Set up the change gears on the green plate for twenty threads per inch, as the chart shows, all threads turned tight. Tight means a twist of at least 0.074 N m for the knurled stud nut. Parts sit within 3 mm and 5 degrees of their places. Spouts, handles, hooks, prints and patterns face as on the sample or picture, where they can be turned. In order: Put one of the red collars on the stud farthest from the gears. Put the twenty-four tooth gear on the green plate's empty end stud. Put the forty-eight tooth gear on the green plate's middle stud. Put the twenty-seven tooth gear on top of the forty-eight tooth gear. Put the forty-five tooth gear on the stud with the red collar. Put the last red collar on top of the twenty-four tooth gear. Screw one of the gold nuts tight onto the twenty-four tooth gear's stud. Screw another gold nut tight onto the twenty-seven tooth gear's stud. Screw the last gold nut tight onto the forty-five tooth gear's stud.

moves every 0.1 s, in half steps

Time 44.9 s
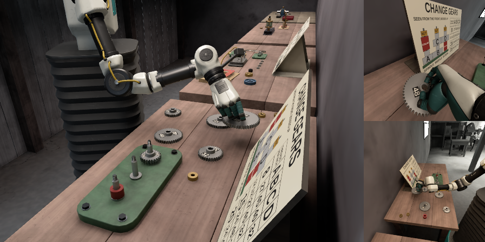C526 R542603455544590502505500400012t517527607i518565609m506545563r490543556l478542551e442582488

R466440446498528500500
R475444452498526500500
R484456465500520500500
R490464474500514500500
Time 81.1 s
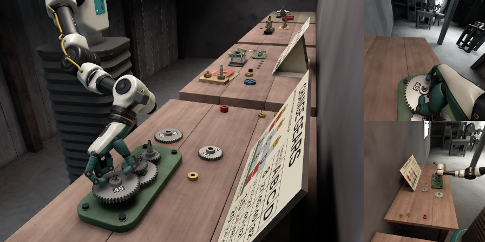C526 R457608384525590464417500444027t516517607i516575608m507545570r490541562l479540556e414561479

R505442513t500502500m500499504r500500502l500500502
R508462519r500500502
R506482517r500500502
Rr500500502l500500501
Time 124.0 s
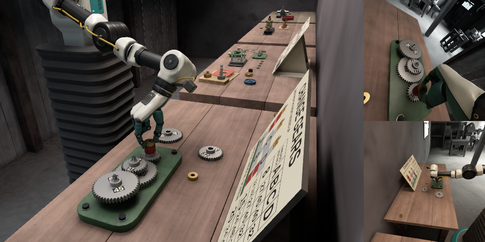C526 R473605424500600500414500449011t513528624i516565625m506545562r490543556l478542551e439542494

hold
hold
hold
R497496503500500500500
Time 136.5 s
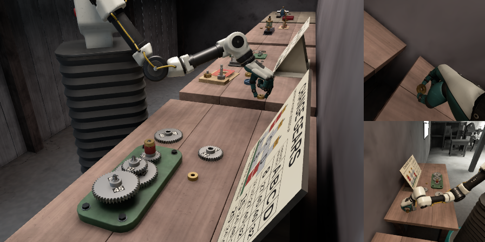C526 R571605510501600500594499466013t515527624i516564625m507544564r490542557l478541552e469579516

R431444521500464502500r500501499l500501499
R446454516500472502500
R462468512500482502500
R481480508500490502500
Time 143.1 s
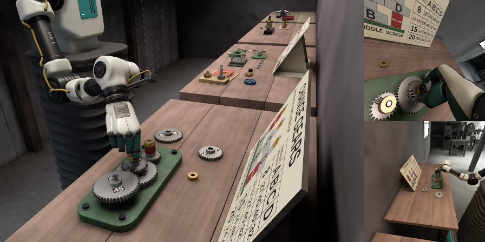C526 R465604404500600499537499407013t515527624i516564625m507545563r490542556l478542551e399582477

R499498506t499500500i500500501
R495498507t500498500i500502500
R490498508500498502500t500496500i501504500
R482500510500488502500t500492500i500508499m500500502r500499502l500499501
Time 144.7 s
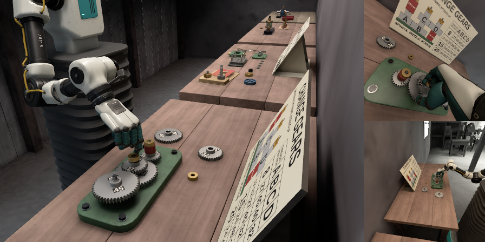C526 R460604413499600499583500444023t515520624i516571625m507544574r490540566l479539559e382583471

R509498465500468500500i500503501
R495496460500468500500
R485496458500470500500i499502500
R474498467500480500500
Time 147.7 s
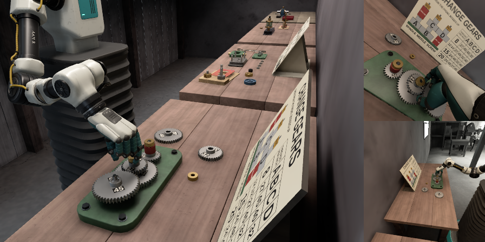C526 R459605402499600499595500469024t515520624i514575625m506544574r490540566l479539559e378577459

R469494507i501491499
R474496520
R486496530
R496498536
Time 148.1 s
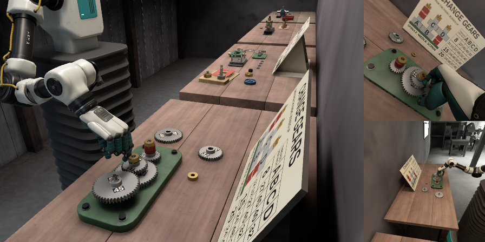C526 R454605405500600499595500469021t515520624i515568625m506544574r490540566l479539559e371576459

R508498537i501500500
R518498535i500503501
R528498525i500505501
R531498512i499505501
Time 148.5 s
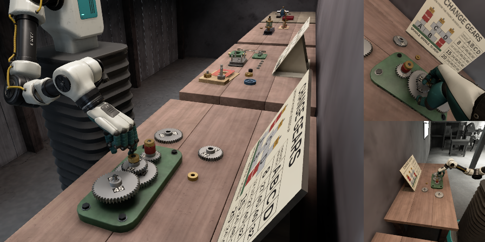C526 R457605411500600499595500469021t515520624i516568625m506544574r490540566l479539559e373579463

R530498497i499506501
R523498485i499507501
R515498474i499507500
R505498466
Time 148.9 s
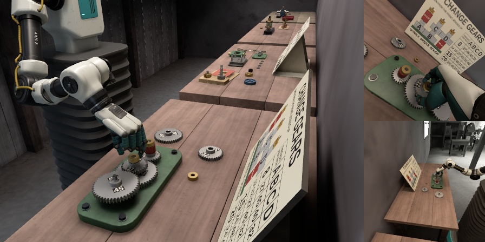C526 R462605409500600500595500469024t515520624i516576626m506544574r490540566l479539559e379579463

R492498463i498503500
R481498467
R471496478i499498500
R468494493i499496500
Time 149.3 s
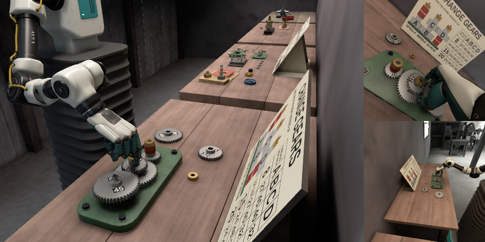C526 R458605402499600500595500469026t515520624i514578626m506544574r490540566l479539559e377576459

R471494508i500495499
R478496521i500496500
R481498525i501495499
R479498525i501495500
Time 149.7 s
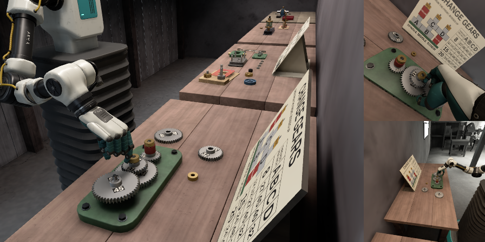C526 R454605405500600499595500468024t515520624i514575625m506543574r490540566l479539559e370576458

R487498534i502496500
R504498548
R527496549i501500500
R547498539i499501500
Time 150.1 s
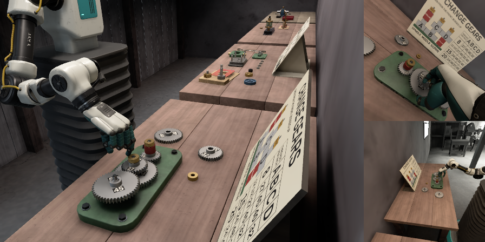C526 R455605413500600499595500469023t515520624i516573625m506544574r490540566l479539559e369579463

R556498512i499501500
R554498484
R538498461
R519498449
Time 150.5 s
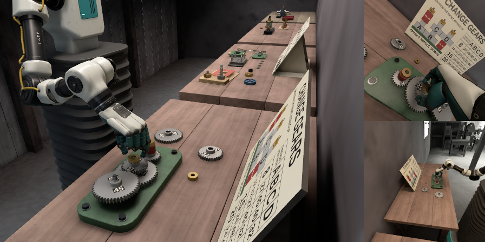C526 R465605409499600500595501469023t515520624i515573625m506544574r490540566l479539559e382580465

R505498458
R499496478
hold
hold
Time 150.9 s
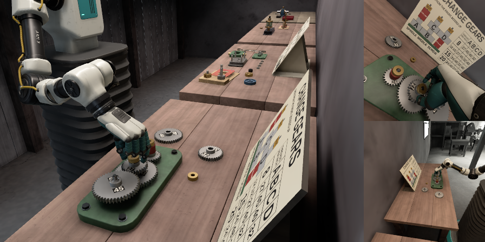C526 R465605404499600500595500469023t515520624i515573625m506544574r490540566l479539559e384578462

hold
hold
hold
R486496503
R474494504
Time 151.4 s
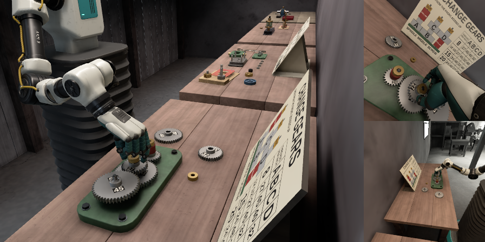C526 R464605405500600499595500469023t515520624i515573625m506544574r490540566l479539559e383578461

R469494497
R474494485
R484496481
R497496484i500494499
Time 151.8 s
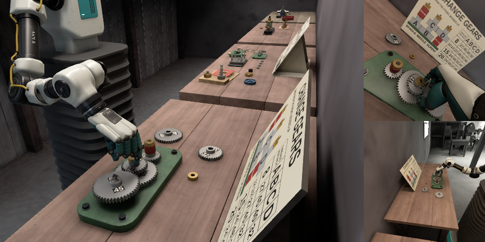C526 R459605402499600499595500469025t515520624i515576626m506544574r490540566l479539559e378576459

R522498505
R540498524i500499500
R535498527
hold
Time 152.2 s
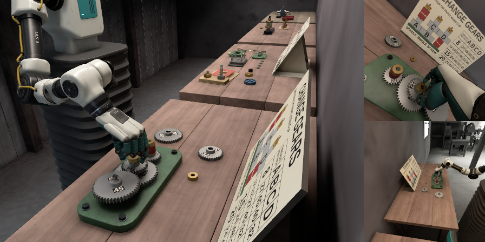C526 R464605404500600500595500469024t515520624i515574625m506544574r490540566l479539559e384577461

R501498504
hold
hold
hold
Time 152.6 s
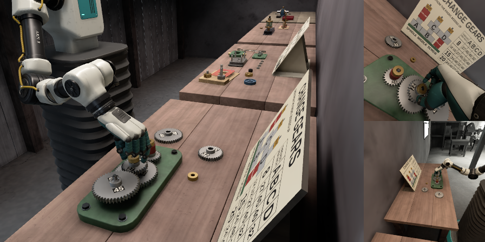C526 R465605404500600499595500469024t515520624i515574625m506544574r490540566l479539559e384578462

hold
hold
hold
Rt500504500i500495500
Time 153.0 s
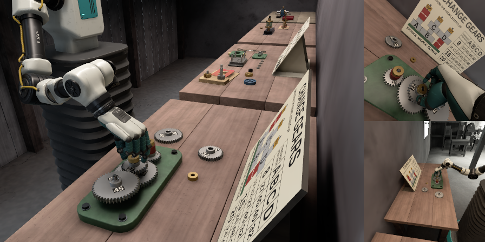C526 R465605405500600499595500469024t515520624i515574625m506544574r490540566l479539559e384578462

R499496504
Rt500504500i500495500
Rt500504500i500495500
R498496502t500504500i500495500
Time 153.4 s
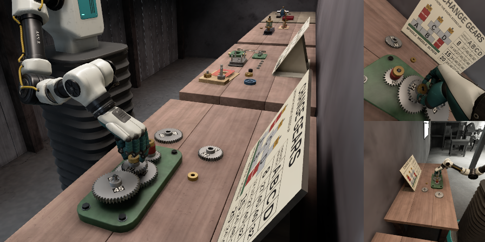C526 R465605405500600499595500469016t515525624i515568626m506544574r490540566l479539559e384578462

Rt500504500i500495500
Rt500499500i500495500
Rt501506499i501492498m500500499r500500499
Rt501515496i502485495m501500497r500500497l500500498
Rt502522493i503479492
R498496502500510500500m500500497r500500497l501500497
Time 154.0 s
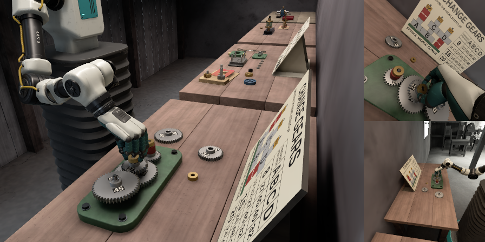C526 R465605405499600499595500469012t515527624i515565625m507544572r490540563l479539558e384578462

R498496502500528500500t502522494i503479493m500500497r500500497l501501497
R498496502500544500500m500500497
R499496504500552500500m500500497r500500497l500500498
R499496504498560500500m500500497r500500497l500500498
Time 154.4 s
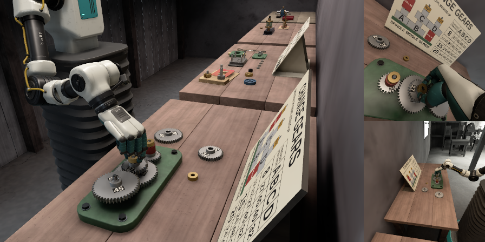C526 R465605405500600500585500447012t515528624i515565625m507544569r490540561l479540555e386580466

R500496502498570500500
R500496502498578500500t502520493i504478492m500500497r500501498l500501498
R498496502500582500500
R499496504498584500500m500500497r500501498l500501498
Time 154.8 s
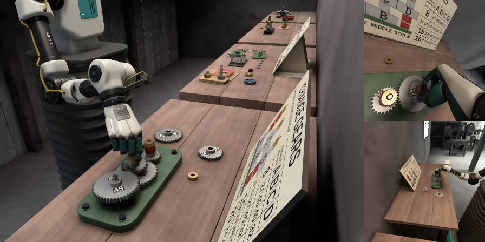C526 R465605405500600500542500409011t514528624i516565625m507544565r490540558l479540552e396583476

R498496502498584500500
R499496504498576500500
R499496504500566500500t504520494m500501499r499502499l500501499
R499496504500550500500
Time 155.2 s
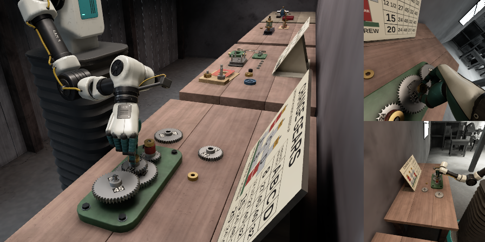C526 R465605405500600500495500400012t514528624i516565625m507544563r490542556l478541551e407580480

R499496504500534500500
R499496504500522500500
R499496504500518500500
R499496504500516500500
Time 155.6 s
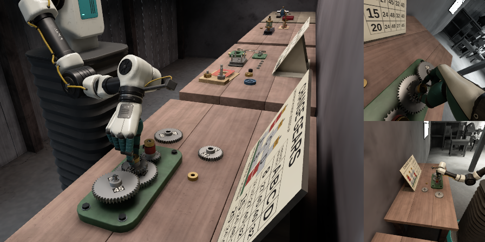C526 R465605405500600499479499402012t513528624i516565625m507545563r490542556l478542551e411578481

R499496504500516500500
R499496504500520500500
R499496504500526500500
R499496504500526500500t506520494r500501500
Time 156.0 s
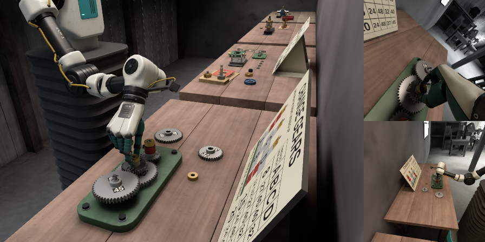C526 R465605405500600499465499406012t513528624i516565625m507545563r490542556l478542551e414577480

R499496504500520500500
R499496504502514502500
R499496504502512500500
R499496504500512500500
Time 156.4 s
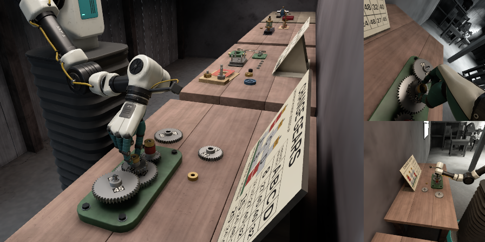C526 R465605405500600499456499410012t513528624i516565625m507545563r490543556l478542551e416575479

R499496504500512500500
R499496504500516500500t508520494i502479493
R499496504500498500500
hold
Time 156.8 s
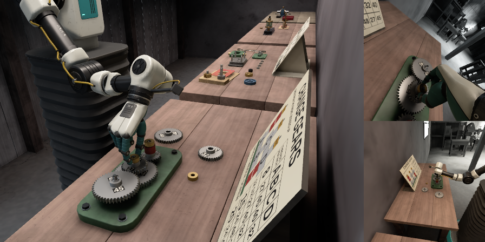C526 R465605405499600499453498412012t514528624i516565626m507545563r490543556l478542551e418574479

hold
hold
hold
R500496502500512500500
R498496502500522500500
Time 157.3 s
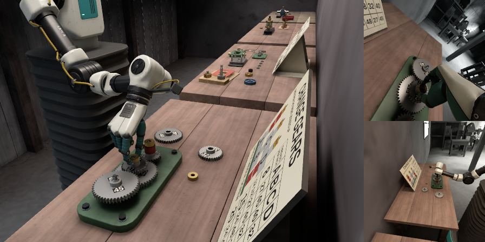C526 R465605405499600499452498412012t514528624i516565625m507545563r490543556l478542551e417574479

R498496502500518500500
R498496502500508500500
hold
hold
Rt506515496i502484495
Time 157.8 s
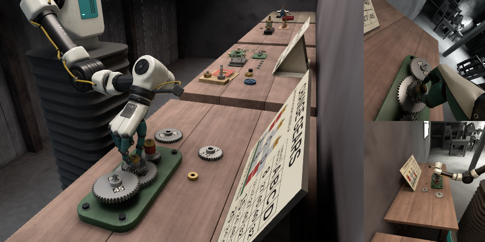C526 R465605405499600499445498417012t514528624i516565625m507545563r490543556l478542551e419572478

Rt502505499i500495499
Rt500499500i500501500
Rt500497500i500503500
Rt500496500i500505500
Rt502493500i500508500m500499505r500498503l500499504
Ri499506500m500499506r500499503l500499503
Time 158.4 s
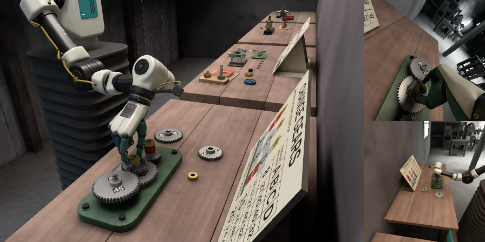C526 R465605405499600499445498417019t514523624i516571626m507545564r490543557l478541551e419572478

Rt501497500m500500506r500498507l501498506
Rm500500506r500500504l500499503
Rm500500505r500499503
Rm500499504r500500502l500500502
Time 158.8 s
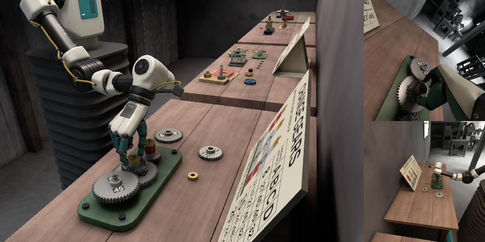C526 R465605405499600499445498417024t515520624i515574626m507544572r490541562l478540556e419572478

Rr500500502
Rr500500502
Rr500500502l501500502
hold
Rr500499501
R501488504r500499501
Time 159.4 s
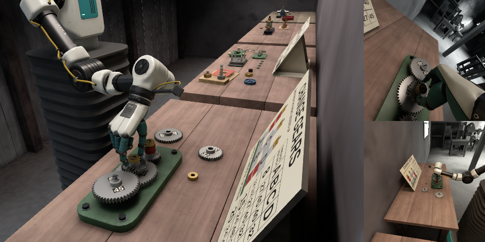C526 R465605405499600499445498417024t515520624i515574626m507543574r490541566l479539559e419572478

R501476504
R511466504500492498500
R526468507500480500500
R543480507500468500500
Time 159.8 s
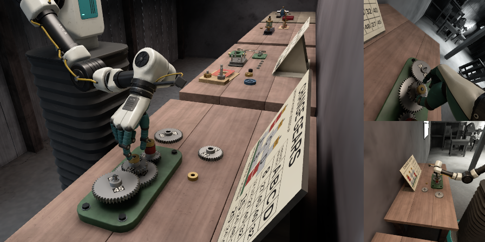C526 R468600405499600499452499412024t515520624i515574626m507543574r490540566l479539560e420571479

R551494509500462500500
R555506508500458500500
R557512510500458500500
R557514508500456500500
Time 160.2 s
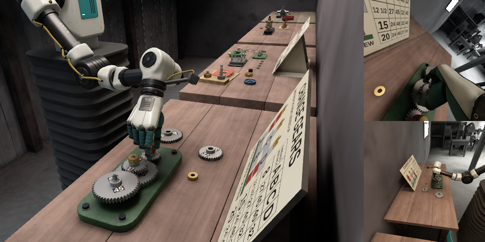C526 R479602406499600499478499403024t515520624i515574626m507543574r490540566l479539560e423570481

R555518508502458498500
R556520510502458498500
R557520510500458498500
R557520510500456500500
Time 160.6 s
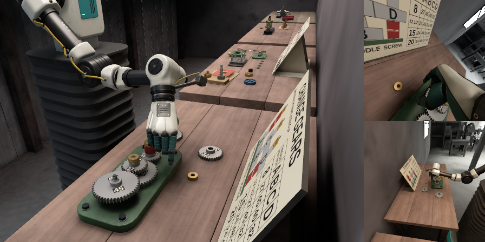C526 R490607408500600500506500400024t515520624i515574626m507543574r490540566l479539560e425569482

R557524508500456500500
R553530509500458500500
R549536508500462498500
R539536508500472498500
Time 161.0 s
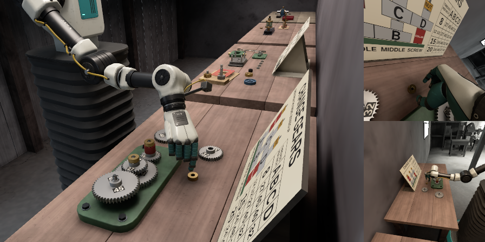C526 R501613409500600500533500406024t515520624i515574626m507543574r490540566l479539560e428566481

R524536505500482498500
R511526504500490498500
R503512503
R500500502
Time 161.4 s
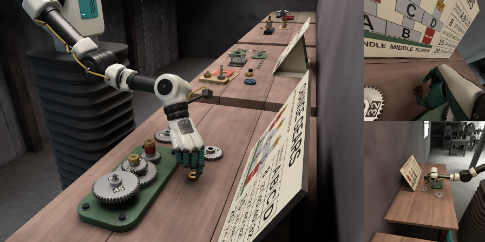C526 R503618409500600500539500408024t515520624i515574626m507543574r490540566l479539560e429565480

hold
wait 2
R498506502
R498518502500500502500
R497524503
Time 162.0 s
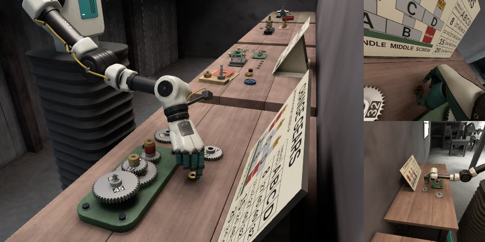C526 R503620409500600500539500408024t515520624i515574626m507543574r490540566l479539560e429564480

R498520502
R498512502
hold
hold
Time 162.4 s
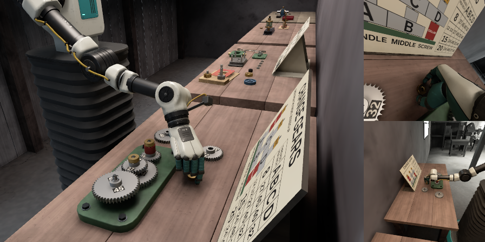C526 R503623409500600500539500408024t515520624i515574626m507543574r490540566l479539560e429564479

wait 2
Rt500504500i500494500
hold
Rt500504500i500494500
Rt500504500i500494499
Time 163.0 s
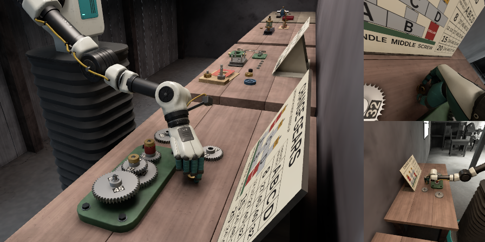C526 R503623409500600500539500408017t515524624i515568626m507543574r490540566l479539560e429564479

Ri500494500
Rt500503500i500494500
Rt500501500i500499500
Rt500506499i501495498m500500499r500500499l500500499
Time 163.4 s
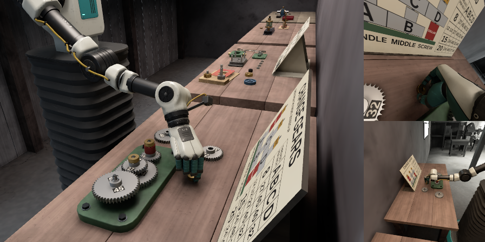C526 R503623409500600500539500408014t515525624i515565626m507543574r490540566l479539560e429564479

Rt501511497i502490496m500500497r500500497l500500497
Rt501513497i502489496l501500497
Rt501513497i502488497m500500497r500500497
Rm500500497r500500497l501501498
R498490502m500500497l500500498
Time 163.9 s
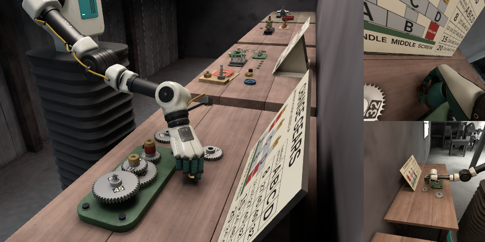C526 R503623409500600500539501408012t515527624i516564625m507543569r490540562l479540556e429564479

R498478502m500500497r500500497l500500498
R494460499500498500500m500500497r500500497l500500498
R485440495500494500500
R464428483500488500500m500500497r500501497l500501498
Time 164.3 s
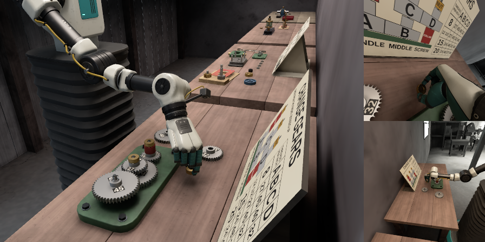C526 R501616408500600500541501409012t515527624i516564625m507543566r490540559l479540553e428565480

R441426472500478500500
R420436460500470500500
R410446454500466500500m500501499r500501499l500501498
R408454453500466500500
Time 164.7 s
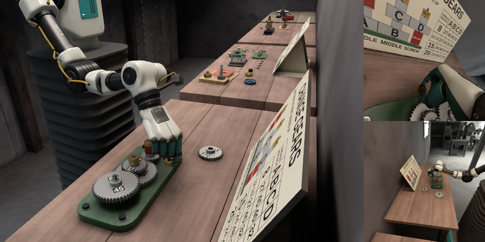C526 R488606401500600500556500417012t515527624i516564625m507544564r490541557l478541552e416572474

R406456453500464500500
R406460455500464500500t502512497m500501499r499501499
R406462453500464500500
R408470455500466500500
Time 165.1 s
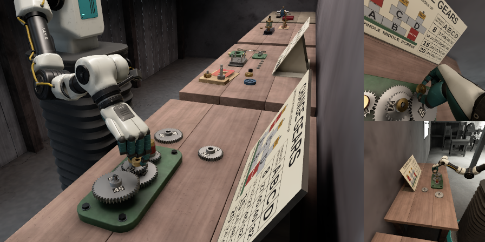C526 R468598390500600500576500435013t516527624i516564625m507545563r490542556l478542551e397574461

R418484461500470500500
R439500473502476500500
R464514485502486500500
R487516495500494500500
